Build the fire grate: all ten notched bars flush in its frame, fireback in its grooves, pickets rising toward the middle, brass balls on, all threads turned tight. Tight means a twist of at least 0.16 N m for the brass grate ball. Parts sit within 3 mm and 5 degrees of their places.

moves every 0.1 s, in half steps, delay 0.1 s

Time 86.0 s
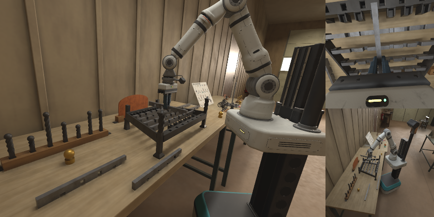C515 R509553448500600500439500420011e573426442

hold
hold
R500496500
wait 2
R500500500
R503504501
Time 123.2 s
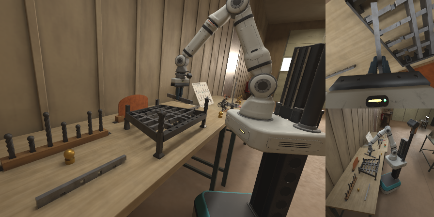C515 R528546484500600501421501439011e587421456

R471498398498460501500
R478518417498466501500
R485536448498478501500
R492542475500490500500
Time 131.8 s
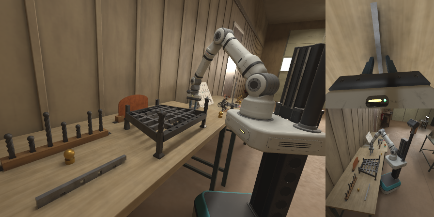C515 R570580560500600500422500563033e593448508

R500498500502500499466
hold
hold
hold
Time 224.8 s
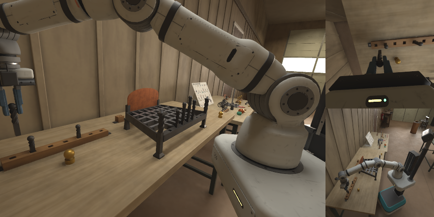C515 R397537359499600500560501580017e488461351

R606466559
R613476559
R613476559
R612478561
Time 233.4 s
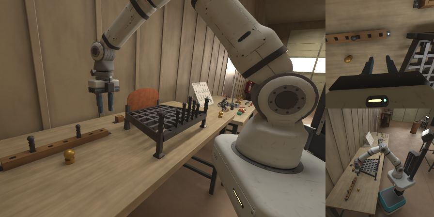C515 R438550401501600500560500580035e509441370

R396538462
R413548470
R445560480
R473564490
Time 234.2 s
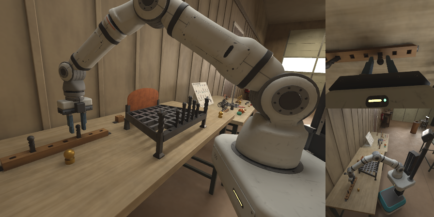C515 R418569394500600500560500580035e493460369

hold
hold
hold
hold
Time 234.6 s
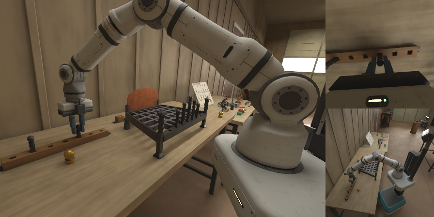C515 R419569394500600500560500580018e493460369

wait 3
R500496500
R500490500
R500474500
R503454500
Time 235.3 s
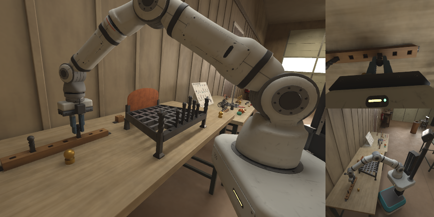C515 R419568394500600500560500580017e493459369

R514434501
R530424499
R560428499
R587442499498500499500
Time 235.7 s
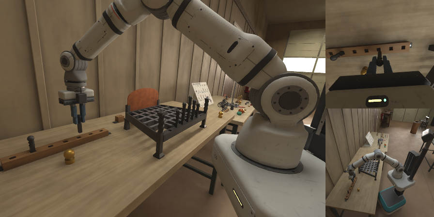C515 R423555394500600500560500580017e502448367

R606452500
R613458500
R617462498
R620462498498500499500
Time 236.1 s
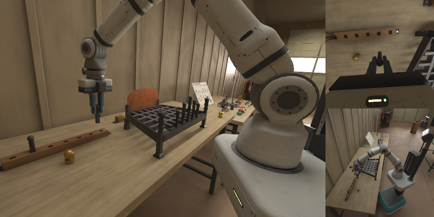C515 R445545394500600500560500580017e519432365

R619462499
R617462498
R617462498498500499500
R619462499
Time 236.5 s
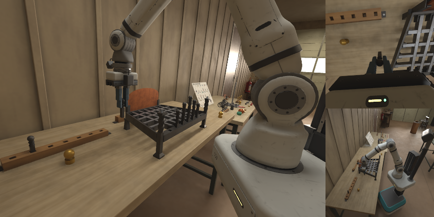C515 R470537393499600499560501580017e539420360

R619462499
R617466498500500500500
R612480499
R606500500
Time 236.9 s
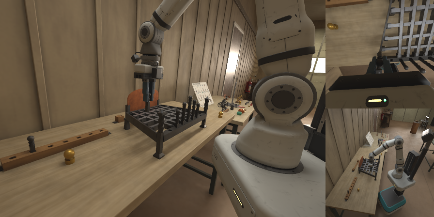C515 R494530393498600499560502580017e559414353

R589534500498500499500
R567562499
R537572500
R517562500
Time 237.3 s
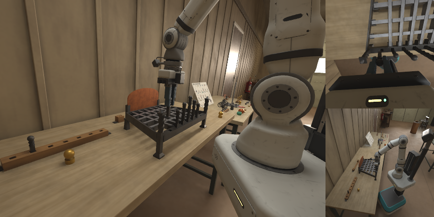C515 R511539393499600498560502580017e561413353

R506538499
R502516501
R500504500
hold
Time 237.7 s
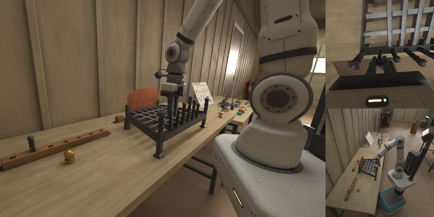C515 R512546393499600498560502580017e557414357

hold
hold
R500500500
R498504499
R497508498
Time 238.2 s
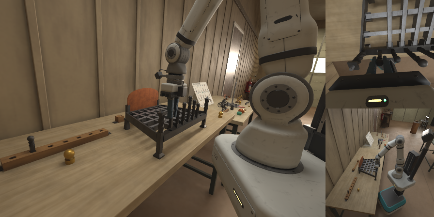C515 R512546393499600498560502580017e557414357

R498510499
R500510500
R500510500
R498510499
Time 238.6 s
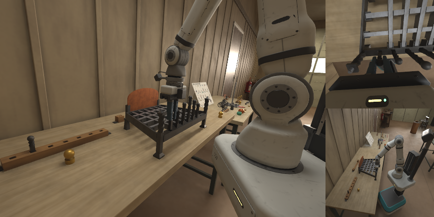C515 R512549393499600498560502580017e555415358

R498512499
R500512500
R500512500
R500510500
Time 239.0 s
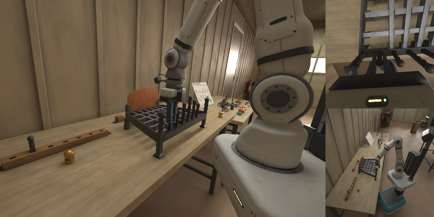C515 R512551392499600498560502580017e553416360

R500510500
R500510500
R500510500
R500510500
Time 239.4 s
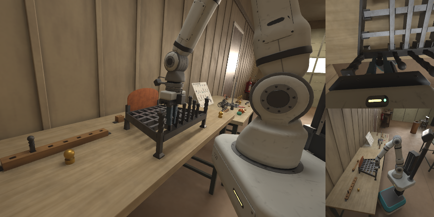C515 R512554392499600498560502580017e551416362

R500510500
R500508500
hold
hold
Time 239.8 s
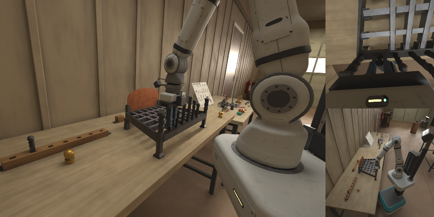C515 R512555392499600498560502580017e550417362

R500500500
hold
hold
hold
R500500500500500500515
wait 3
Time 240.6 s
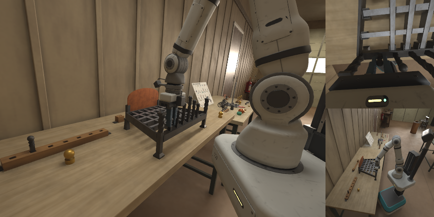C515 R512555392499600498560502580027e550417362

hold
R500498500
R500492500
R500468500
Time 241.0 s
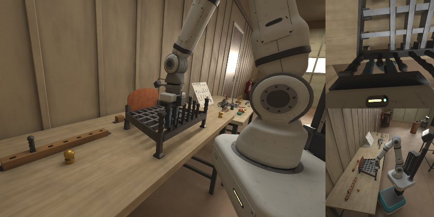C515 R512555392499600498560502580032e550417362

R498442499500500500503
R491420499
R478410496
R448424490
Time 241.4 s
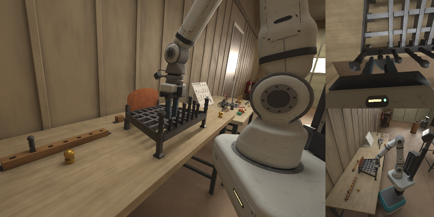C515 R510542392499600498560502580035e561413353

R421450480
R396484477500500500500
R384510473
R379524472500500500500
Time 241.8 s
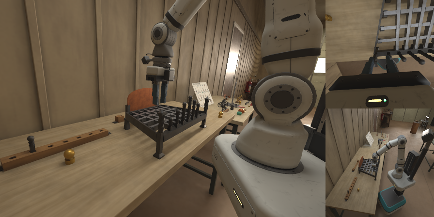C515 R493533388499600499560502580035e553415354

R378530471
R378532471
R379534470
R379534470502500501500
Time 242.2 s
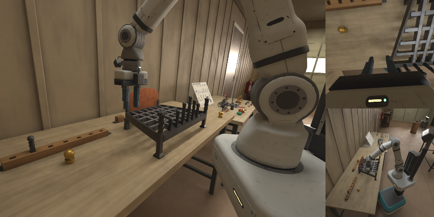C515 R468539382500600499560501580035e533422357

R378534471
R378532471
R378534471
R378534471
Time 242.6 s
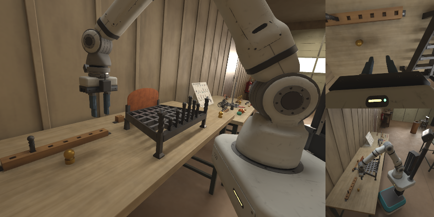C515 R442545376500600500561500580035e513434357

R378534471500500500500
R376534470
R378534471
R384538473
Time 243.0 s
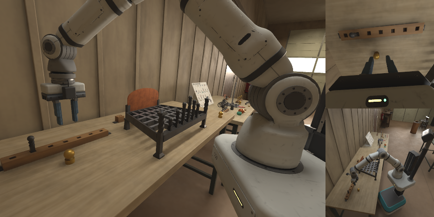C515 R417552370501600500561500580035e495452355

R397542475
R424552482
R451558489
R476556495
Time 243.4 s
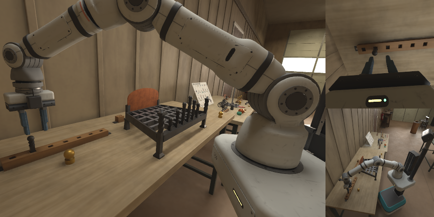C515 R398561365501600500560500580035e483471354

R491546499
R500528500502500501500
R502512501502500501464
R500502500
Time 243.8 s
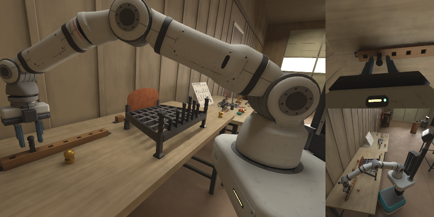C515 R396569365500600500560500580035e482475354

hold
R500500500
hold
hold
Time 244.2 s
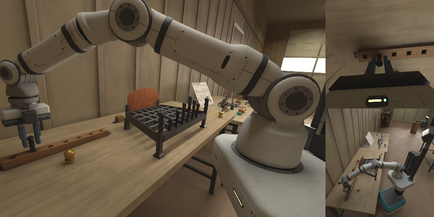C515 R396569365500600500560500580018e482475354

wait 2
R500496500
R500488500
R500466500
R503442502
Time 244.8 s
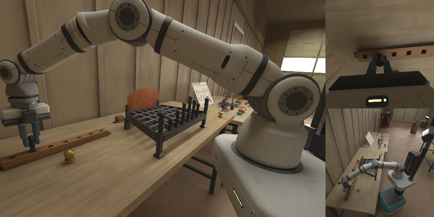C515 R396568365500600500560500580017e482474354

R513422507
R527414514
R555426530
R582446544
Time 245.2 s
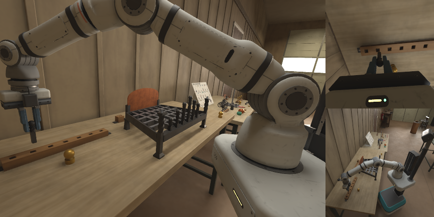C515 R400552367499600500560500580017e489461355

R602462554
R608470558
R610472559502500497500
R610472559
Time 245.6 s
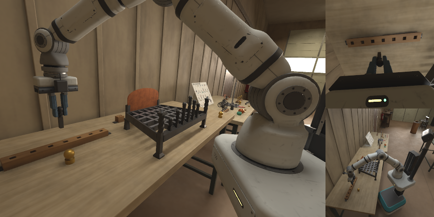C515 R421544378499600500560500580017e504442359

R610472559
R612472561
R612472561
R610474559
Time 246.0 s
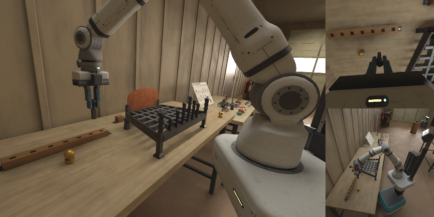C515 R444539391500600501561499580017e521430363

R610474559
R609472561
R610472562502500497500
R612472561
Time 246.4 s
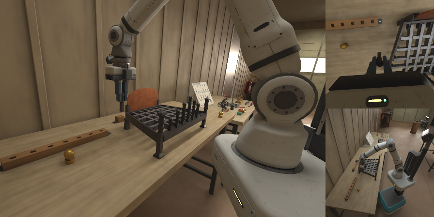C515 R467533403500600501561499580017e536422365

R610472559
R609472561
R609474561
R609474561
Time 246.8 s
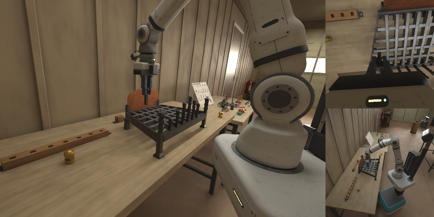C515 R490528416501600502561498580017e551417364

R609472561
R609472561502500497500
R608472563
R610472562
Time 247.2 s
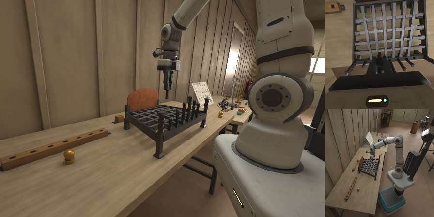C515 R514522428501600503560497580017e561415362

R610472562
R609476564
R608482563
R604494560
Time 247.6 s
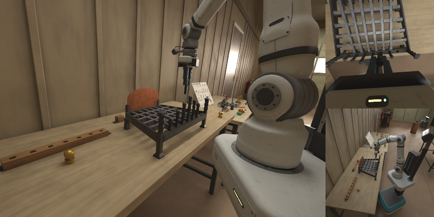C515 R537517441501600503560497580017e567414363

R590522553
R572554544
R548588529
R529606518501500498500
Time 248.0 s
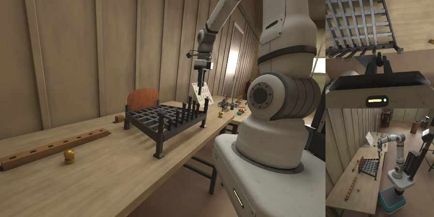C515 R555524451502600503561496580017e568417373

R513602509
R504584505501500498500
R502554501
R502524501
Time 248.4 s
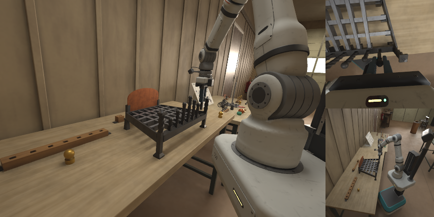C515 R557544452503600504561495579017e567421384

R500506500
hold
hold
hold
hold
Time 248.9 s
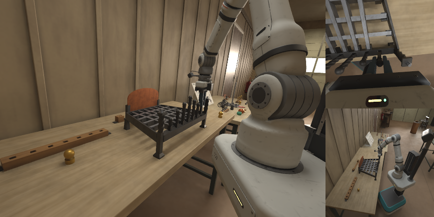C515 R557546452503600504561495579017e567422385

R500502503
R502506504
R503508502
R502510501
R502510501502500501500
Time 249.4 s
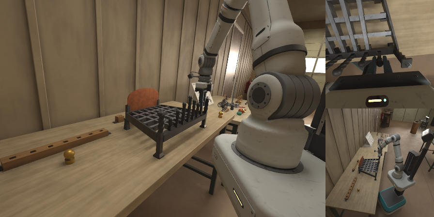C515 R558547453503600504561495579017e567422386

R502512501
R500510500
R500510500
R500510500
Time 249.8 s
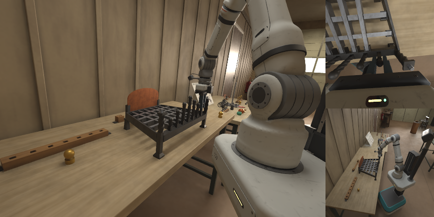C515 R558550453502600504561495579017e567423388

R502514501
R502512501
R500510500
R500510500
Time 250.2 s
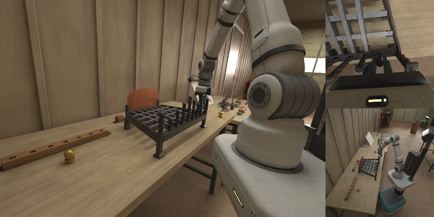C515 R558552453502600504561495579017e566424390

R499510502
R499510502
R500508500
hold
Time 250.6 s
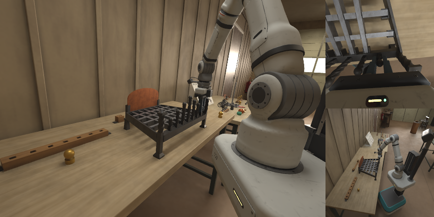C515 R558555453502600504561495579017e566425391

hold
R502502501500500500515
hold
hold
hold
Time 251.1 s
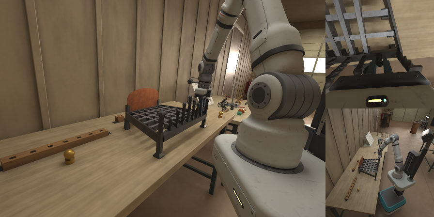C515 R558555453502600504561495579024e566425391

hold
hold
hold
R500496500
R500490500
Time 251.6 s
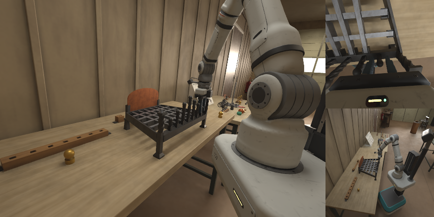C515 R558555453502600504561495579032e566425391

R500470500
R500446500500500500524
R504422505
R511410513
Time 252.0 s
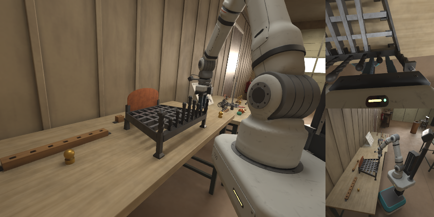C515 R558547453502600505561495579035e567421384

R528420533497500500500
R545440554
R561470576
R573490587
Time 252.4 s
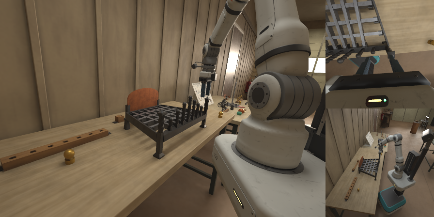C515 R565531461502600504561496579056e571421384

R578510590497500500500
R578524590
R575542588
R571552586500500500500
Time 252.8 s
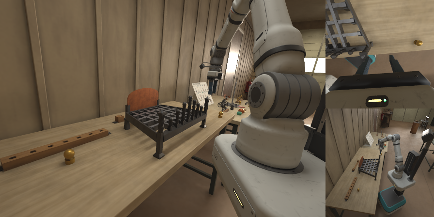C515 R581534480501600502561498580056e578431401

R571560583
R571562583500500500500
R569562582500500500500
R568562583
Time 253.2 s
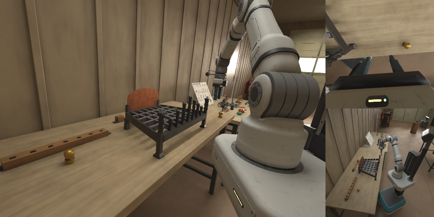C515 R597546498501600501561499580056e586447418

R568562583500500500500
R564562578
R552560562
R536554546
